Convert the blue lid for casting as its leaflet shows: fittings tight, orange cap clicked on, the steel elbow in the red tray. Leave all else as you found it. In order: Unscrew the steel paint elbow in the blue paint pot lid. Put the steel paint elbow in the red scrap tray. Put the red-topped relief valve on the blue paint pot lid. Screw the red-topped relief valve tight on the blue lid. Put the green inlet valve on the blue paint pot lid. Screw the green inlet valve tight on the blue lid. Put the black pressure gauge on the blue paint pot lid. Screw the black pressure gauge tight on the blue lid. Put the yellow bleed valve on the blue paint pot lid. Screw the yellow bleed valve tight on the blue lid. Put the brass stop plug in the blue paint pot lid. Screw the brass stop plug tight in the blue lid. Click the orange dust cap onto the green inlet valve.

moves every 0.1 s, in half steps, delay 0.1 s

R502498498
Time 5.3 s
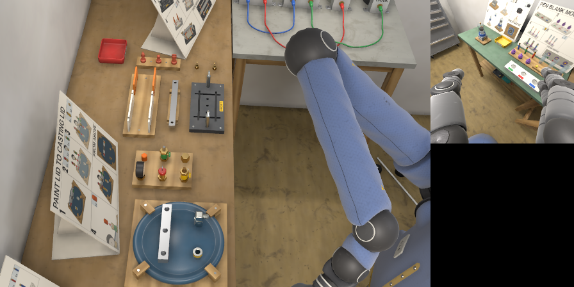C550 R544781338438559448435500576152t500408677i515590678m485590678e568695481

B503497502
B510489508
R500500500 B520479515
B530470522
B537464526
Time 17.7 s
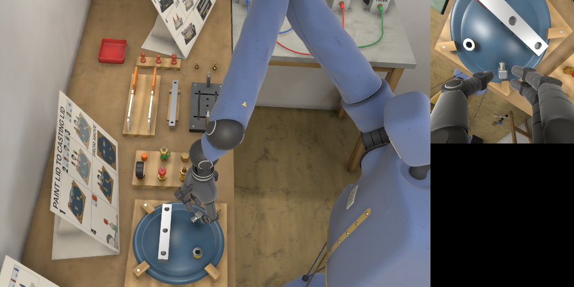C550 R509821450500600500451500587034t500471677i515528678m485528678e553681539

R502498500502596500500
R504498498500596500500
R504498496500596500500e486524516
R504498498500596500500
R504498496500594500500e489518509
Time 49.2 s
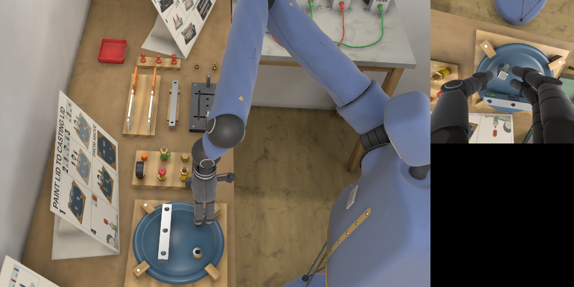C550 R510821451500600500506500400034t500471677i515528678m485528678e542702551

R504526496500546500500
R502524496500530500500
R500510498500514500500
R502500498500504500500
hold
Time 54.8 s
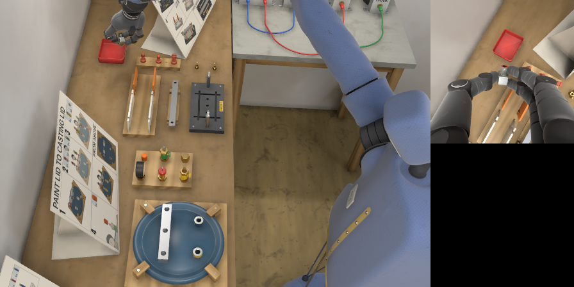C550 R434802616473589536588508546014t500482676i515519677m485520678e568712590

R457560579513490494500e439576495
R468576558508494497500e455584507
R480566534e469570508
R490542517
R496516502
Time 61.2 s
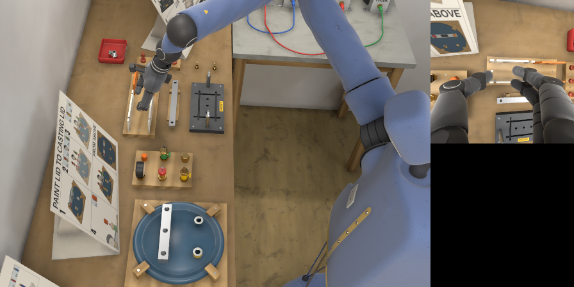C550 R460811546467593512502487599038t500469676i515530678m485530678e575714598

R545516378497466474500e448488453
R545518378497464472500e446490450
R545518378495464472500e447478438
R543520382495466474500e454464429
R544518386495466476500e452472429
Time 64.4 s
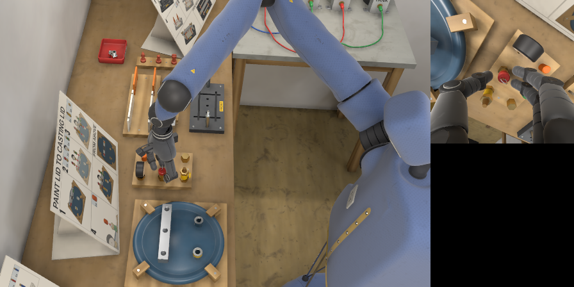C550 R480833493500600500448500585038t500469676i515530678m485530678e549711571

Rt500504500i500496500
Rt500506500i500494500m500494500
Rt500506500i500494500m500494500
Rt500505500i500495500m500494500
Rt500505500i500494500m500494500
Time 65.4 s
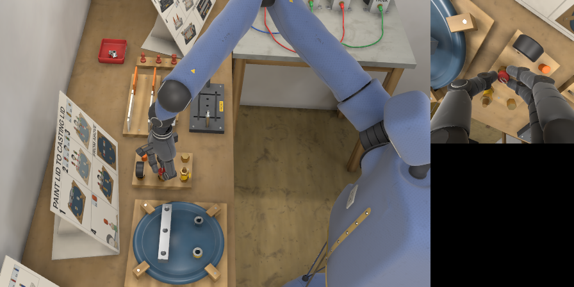C550 R479833493500600500448500585017t500479677i515517679m485519679e549711571

R502488498t500522490i500484494m500482493
R502474498
R502446498e516474496
R504416498500498500500t500520491e527456491
R503394488t500523490i500482493m500480492e528448483
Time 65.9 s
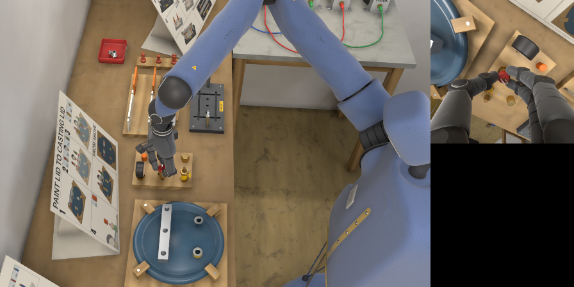C550 R479827494500600500448500585013t500482676i515516678m485517678e551708571

R504388467t500525488i500480492m500478491e519448472
R505414435502502500500t500528486i500478490m500476489e508438443
R509456402502504500500e489444419
R512484378502506498500e468470415
R512494372e457492422
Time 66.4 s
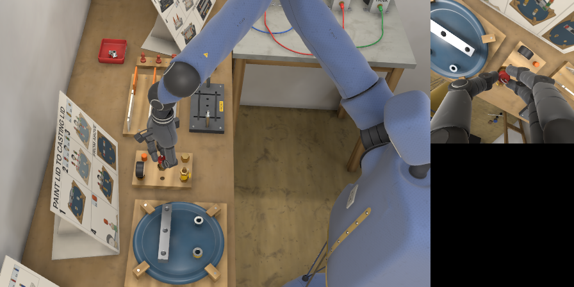C550 R481805481499600500448500586012t500482676i515516678m485517678e555692559

R512498374498504500500e455500425
R514498374498504500500e457502422
R514498376498504500500e459504418
R512498374500504500500
R512496378500504500500
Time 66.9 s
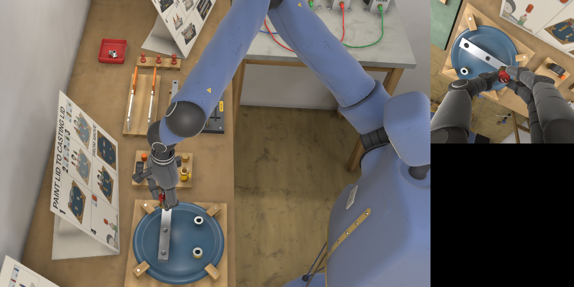C550 R483805447500600500452500588012t500482676i515516678m485517678e543690536

R511498384498504500500
R510502408498504502500
R507510441
R505510471
hold
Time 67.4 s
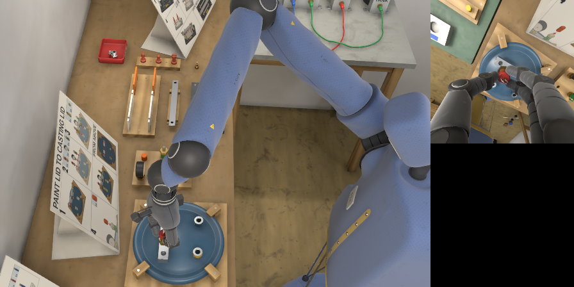C550 R486806421500600501455499589012t500482676i515516678m485517678e536691515

hold
hold
R502498498
hold
hold
hold
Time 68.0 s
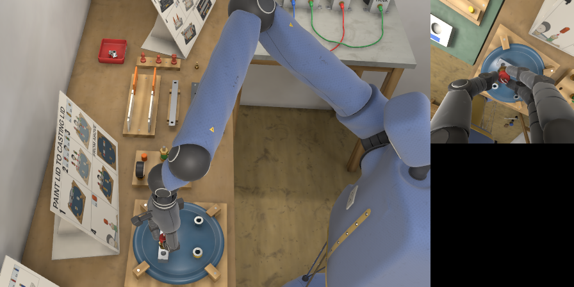C550 R486807420500600500455500589012t500482676i515516678m485517678e535692515

R500514498
R500532496
R500542496
R500540496
R502528498
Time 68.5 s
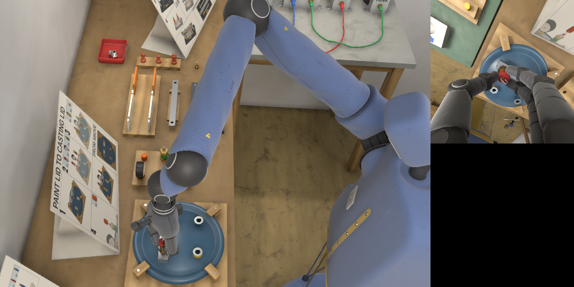C550 R485814419500600500455500589012t500482676i515516678m485517678e533695515

R504516498
R504508498
hold
hold
R502502498500500498500
hold
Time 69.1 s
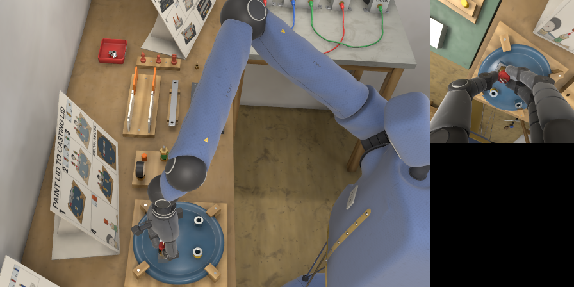C550 R485817419499600500455499589012t500482676i515516677m485517678e531698515

hold
R502502498500542500500e491514505
R500502496500586500500
R500502496498600500500
R500502498498600500500
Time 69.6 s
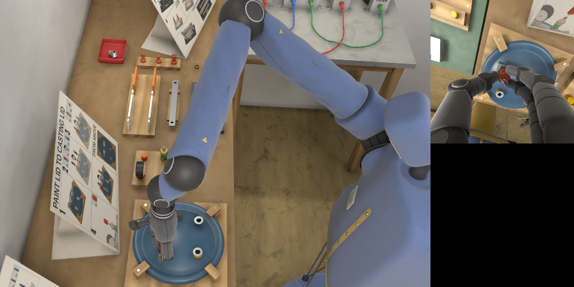C550 R485817419500600500484500599012t500482676i515516677m485517678e529700516

R500502498500598500500e481532510
R500502498500598500500
R500502498500598500500
R500500498498600500500
R500500498500600500500e485532510
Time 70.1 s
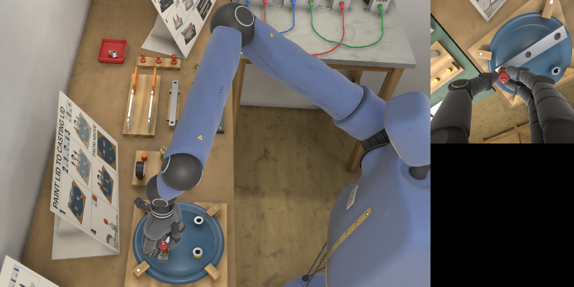C550 R484817419500600500568500573012t500482676i515516677m485517678e525708519

R500502498500600500500
R500500498500598500500
R500500498498594500500e494512505
R502500498500590500500e506488499
R502500498500588500500e502496500
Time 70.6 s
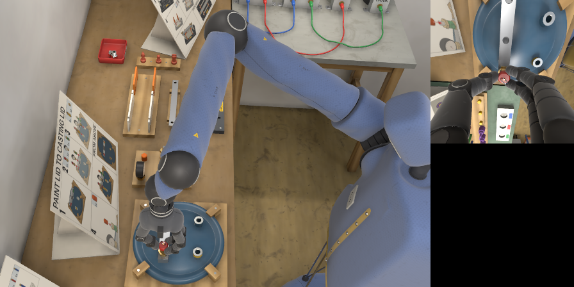C550 R484817420500600500600500491012t500482676i515516677m485517678e522714521

R502500498500586500500
R502500498500588500500e500500502
R502500498500590500500e506488499
R502500498500594502500
R502500498500596502500e491520507
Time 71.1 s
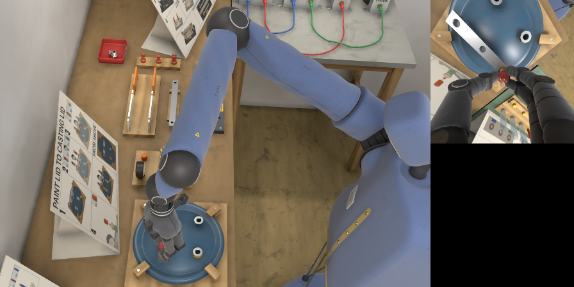C550 R485817421501600500561500421012t500482676i515516677m485517678e523712521

R502500498500594500500e502496500
R502500498500590500500e506490497
R502500496500586500500
R502500496500588500500e491520505
R502500496500588500500e502494498
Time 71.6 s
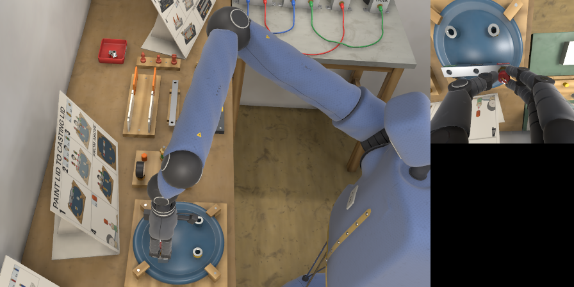C550 R485817421500600500481500402012t500482676i515516677m485516678e523713522

R502498496500592500500e506488495
R502498496500596500500
R502496496500590500500e502496500
R500494496500578500500e521456488
R500492496500554500500e523454487
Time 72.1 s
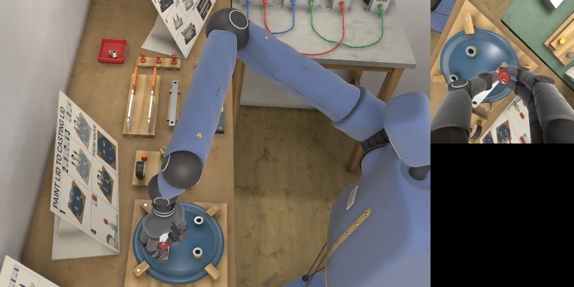C550 R486817420500600500414500449012t500482676i515516677m485517678e523712521

Re511478495
hold
hold
R500496498t500520491i500485494m500484494e504492498
R500498498t500506498i500495499m500495499e508486495
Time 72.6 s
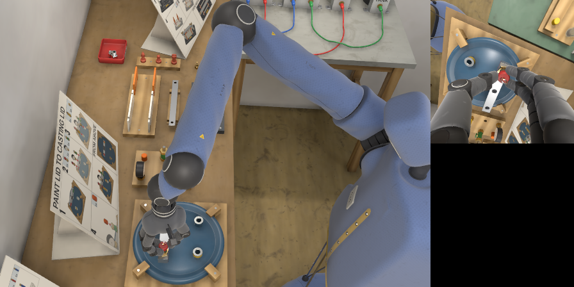C550 R486817420501600500405500470012t500482676i515516677m485516678e526706519

Rt500499500i500501500m500501500e506490495
R500500498500496500500t500498500i500502500m500502500
R500500500500476500500t500497500i500504500m500503500
R502500500500454502500t500497500i500505500m500505500
R502498498500430502500t500495500i500507500m500506500e511480491
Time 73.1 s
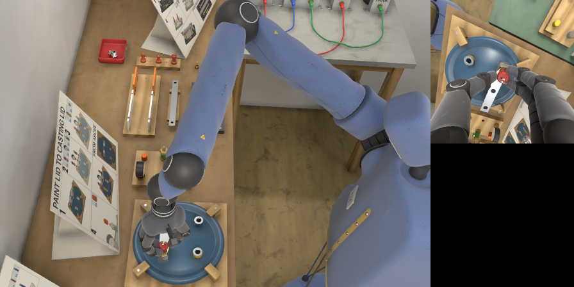C550 R485817420500600500407500463018t500478677i515518678m485519678e528703519

R502496498502412500500t500497500
R500496500502404500500i500503500e517472486
R500498500500404500500
R498498500500402500500e517472488
R498498498500400500500
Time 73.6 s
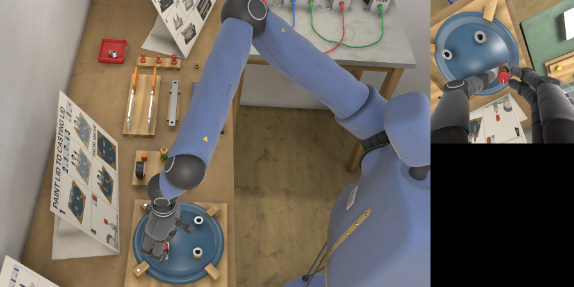C550 R485817421500600500461500408028t500474677i515524678m485524678e532697516

R500496496500400500500e520470480
R500498496500398500500
R500496496500398502500e522470477
R500498498500400502500
R500498498500400500500e521470475
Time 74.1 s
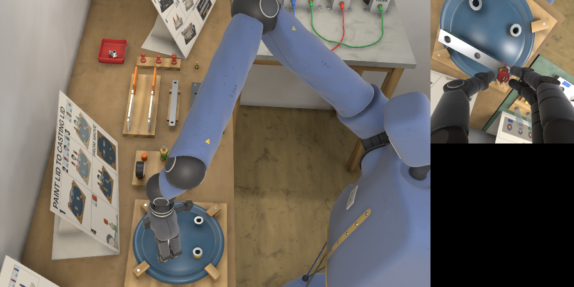C550 R485817420500600500552500415028t500474677i515524678m485525678e537688510

R500498496500398500500
R499496494500398502500e523470469
R501496494500400502500
R504498496500398500500e524474467
R502498496500398500500
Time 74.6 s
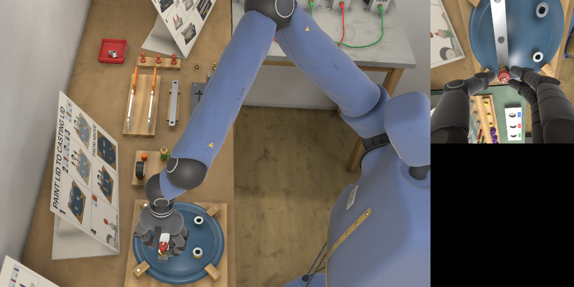C550 R484817420500600500600500493028t500474677i515524678m485525678e544679502

R502498496500396500500e526474465
R504498496500394500500
R506498495500394500500
R506498497500394500500e528476461
R504496498500394502500
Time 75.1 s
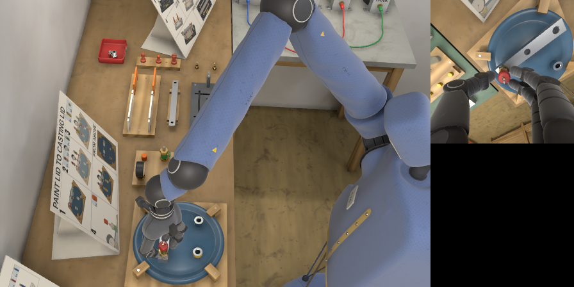C550 R485817419501600500561499579028t500474677i515524678m485525678e552672492

R504496496498394502500e529478456
R504498498500394500500
R504498500500396500500
R504498500500410500500e500500496
R502498500500430500500e481512528
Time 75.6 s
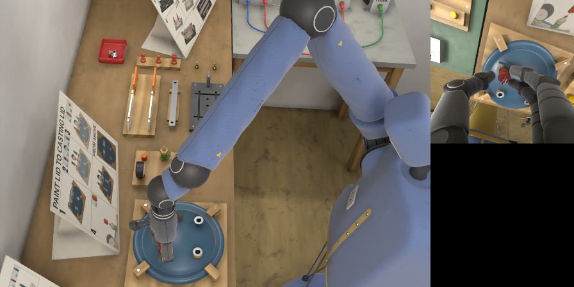C550 R485817419500600500467500594028t500474677i515524678m485525678e561665480

R502500502500462500500
R502498500500486500500e489508511
hold
hold
hold
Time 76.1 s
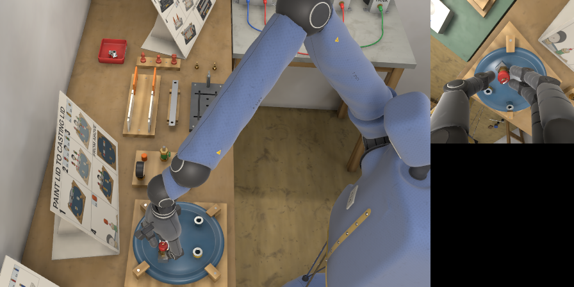C550 R485817419500600500437500578028t500474677i515524678m485525678e559666484

hold
Rt500505500i500497500m500496500e489508507
R502498498500502500500i500496500m500495500
Rt500505500i500496500m500495500e482512520
R502498498500502500500t500505500i500496500m500495500
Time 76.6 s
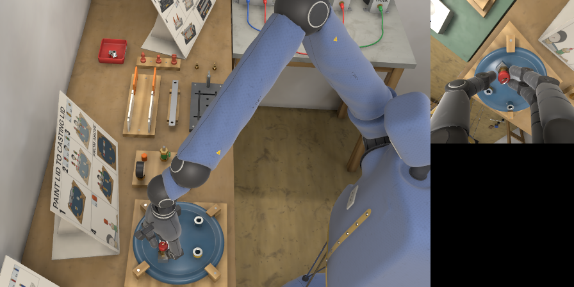C550 R485817419500600500438500578022t500478677i515522678m485522678e558667485

Rt500505500i500496500m500499500e482514520
R502498498500502500500t500501500i500496501e480516522
Rt500502499i500499500m500498499e480516520
R500498498500502500500t500512495i500492497m500489496e483514514
Rt500521491i500486494m500482494e489510509
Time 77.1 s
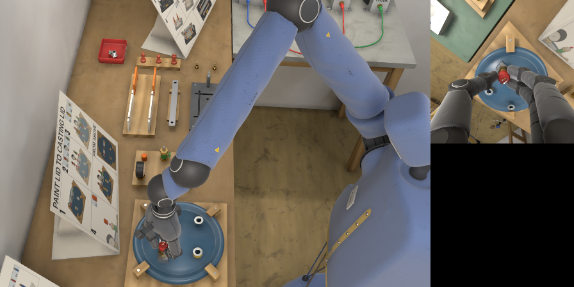C550 R485817419500600500439500579017t500480677i515519679m485520678e554670491

R502498498500510500500t500522490i500486494m500483493
R500496498500546500500m500482493
R500496496500584500500t500522490i500486494
R500496498500602500500t500524488i500484493m500479492
R500496498500604500500t500527486i500482492m500477490e467532530
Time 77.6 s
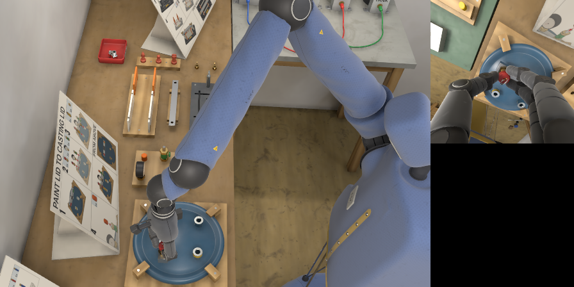C550 R485818419500600499469501595012t500483676i515517677m485518678e550674496

R500498498502604500500t500528485i500481491m500476490
R500496498502606500500i500481492
R500496498500606500500e469534530
R500496500500604500500
R502496500500600500500
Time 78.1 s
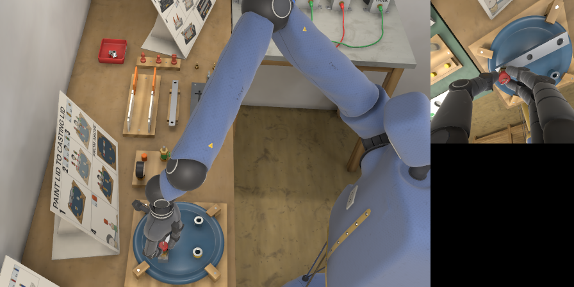C550 R484818419500600500562500578011t500483676i515516677m485518678e542682505

R502496500500600500500e474534523
R502496500500600500500
R502496498500602500500
R502496498500600500500e476534519
R504496498500598500500
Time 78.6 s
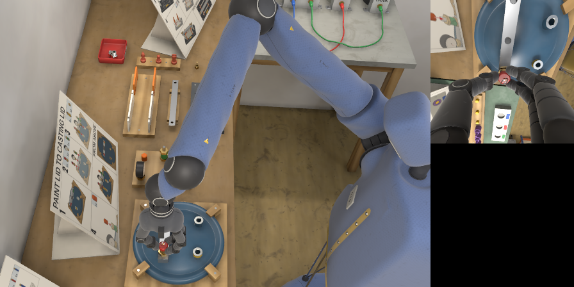C550 R484818420500600500600500495011t500483676i515516677m485518678e535691512

R504496498500590500500e481530512
R504496498500586500500e491514505
R504496498500592500500e490514503
R504496496500598500500
R504496496500598500500e481532512
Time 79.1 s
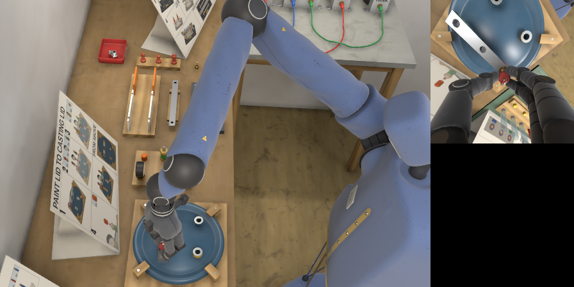C550 R485818421500600500560500420011t500483676i515516677m485518678e531697516

R502496496500598500500
R502496496500598500500e483532510
R502496496500596500500
R502498496500596500500e483530508
R501498494500596500500
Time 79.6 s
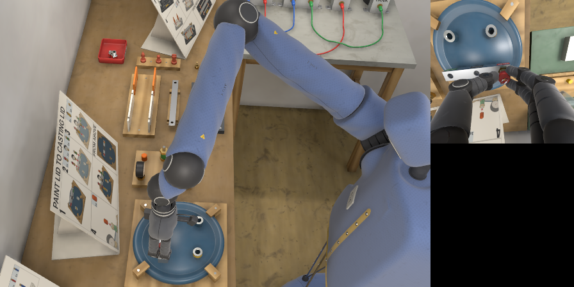C550 R485818421500600500473500404011t500483676i515516677m485518678e527705519

R501498494500596500500e485528506
R501496494500592500500e494512503
R500496496500582500500e511478491
R500498496500562500500e513472490
R500498496500532500500
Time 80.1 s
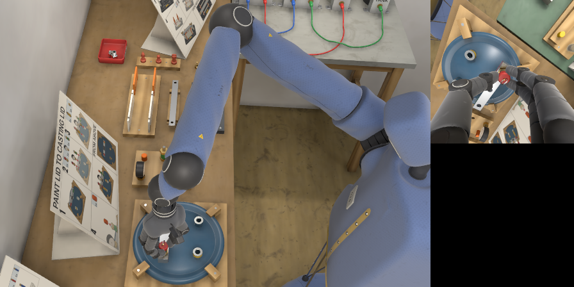C550 R486818420501600500410500457011t500483676i515516677m485518678e525708520

hold
hold
R500496498t500524488i500484493m500480491
Rt500510496i500493498m500491497
Rt500499500i500501500m500501500
R500496498500494502500t500498500i500502500m500502500
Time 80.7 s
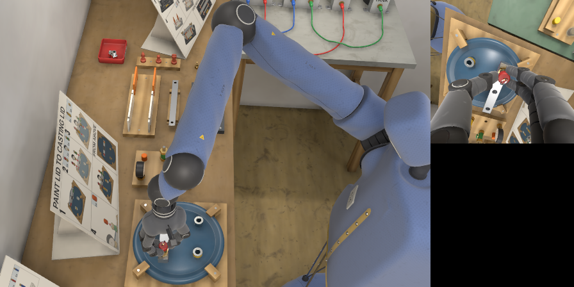C550 R486818420501600500404501471013t500482676i515516677m485518678e526706519

R500496500500474502500t500498500i500503500m500503500
R500498500500452500500t500497500i500504500m500504500
R500498500500428500500t500495499i500506500m500505500e511480491
R500498498500412500500t500494499i500506500
R502498498500404500500t500497500i500504501m500502500e517472486
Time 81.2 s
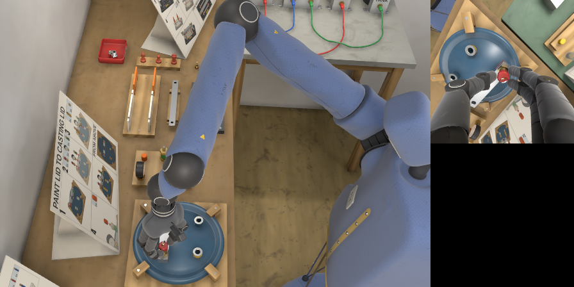C550 R485818421500600500424500435024t500476676i515522677m485523678e528703519

R500498500500400502500i500501501
R500496500500400502500e518470484
R498496498500400500500
R498498496500400500500e518472480
R498498496500400500500
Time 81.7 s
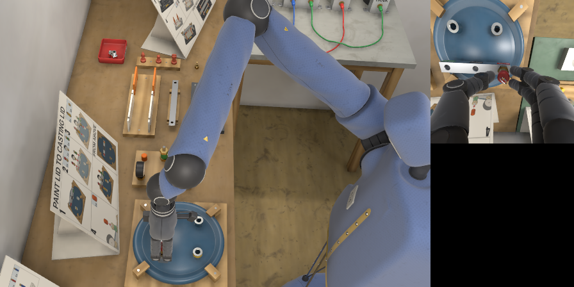C550 R485817421500600500507500400028t500474676i515524678m485525678e533695515

R500498498500398502500
R500496498500398502500e520468478
R500498496500400500500
R499496494500402500500e521470471
R500500496500400502500
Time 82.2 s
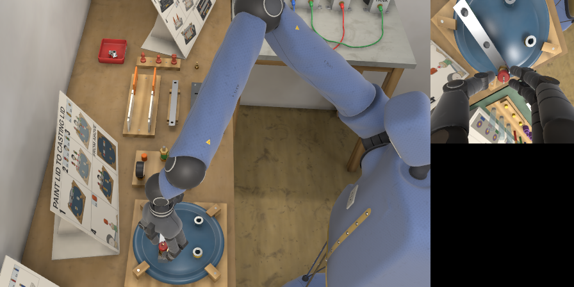C550 R484818420501600500585499448028t500474676i515524678m485525678e538686509

R502496496500398502500
R504496496500398502500e525472469
R504498496500394500500
R503498494500396500500e526472465
R504498496500394500500
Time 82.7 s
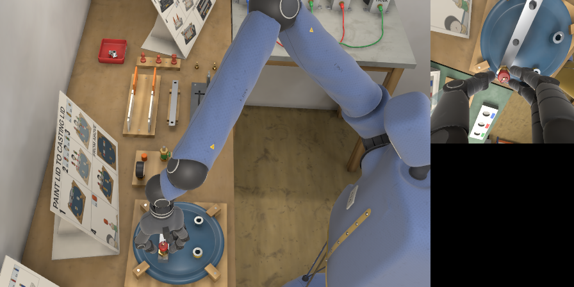C550 R484818419500600500591500541028t500474676i515524678m485525678e545678500

R504498496500394502500
R504498498500396502500e528476465
R504498498500396500500
R504496498500396500500e528478461
R504496498500394500500
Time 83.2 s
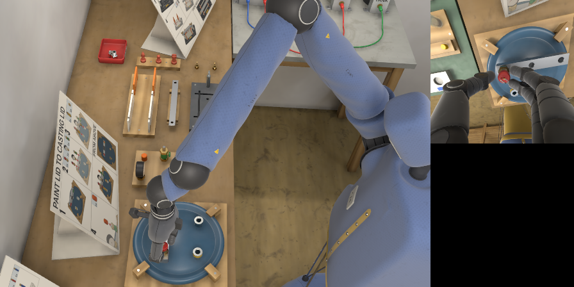C550 R485818419500600500516500599028t500474676i515524678m485525678e554670490

R504496498500400500500
R504498498500414500500e496502502
R504500500500436500500e475516531
R500500502498466500500
hold
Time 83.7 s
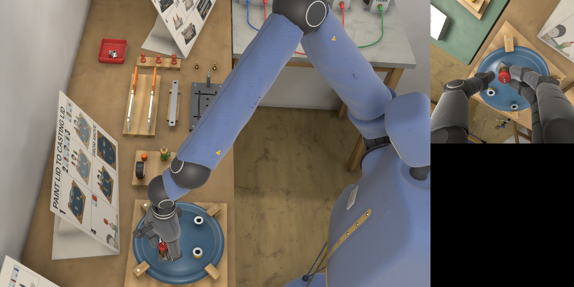C550 R485818419500600500442500582028t500474676i515524678m485525678e557668486

R504496498
hold
hold
hold
hold
R502498498502500500500t500501500i500498500m500498500e488510503
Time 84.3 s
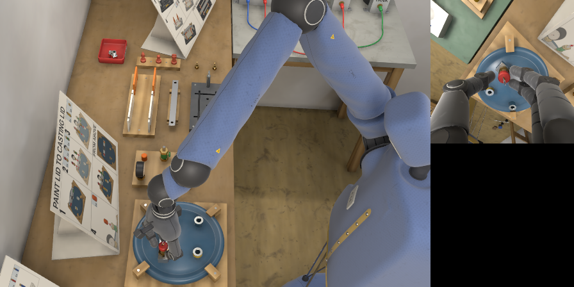C550 R485817419500600499442501581028t500474676i515524678m485525678e556668487

R502498498502502500500t500505500i500494500m500495500e483514510
Re481514514
Rt500505500i500494500m500495500e483514514
R500498498500502500500t500505500i500494500m500499500
Rt500505500i500499500
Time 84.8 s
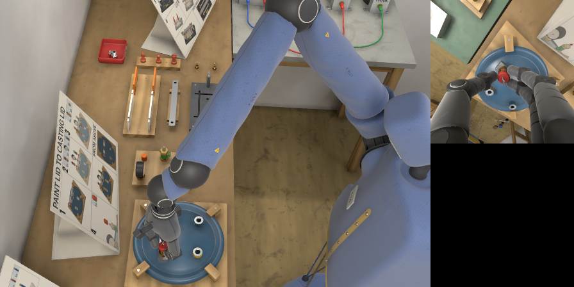C550 R485818419500600500442500582018t500479677i515519679m485520678e554670491

R502498498500502500500t500505498i500495498m500495498
R502498498t500515493i500487494m500486495
R502498498500502500500t500525487i500478490m500478491
R502498498500510500500t500527486i500477490m500477491
R500496498500544500500t500527486i500477490
